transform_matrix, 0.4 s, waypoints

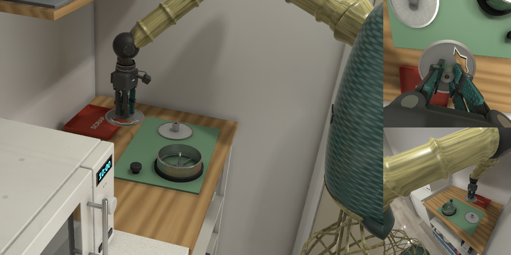R 844 -267 118, 0 1 -100, 14 99 1, 21. Base. Camera 311 1070 860, 19 -85 -48, -96 -26 8
matrix: -0.990 0.139 0.001 0.844 0.139 0.990 0.008 -0.267 0.000 0.008 -1.000 0.118; gripper: 0.021
base: 0.000 0.000 0.000

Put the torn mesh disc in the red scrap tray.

matrix: -0.838 0.546 0.009 0.955 0.546 0.838 0.005 -0.322 -0.005 0.009 -1.000 0.101; gripper: 0.000
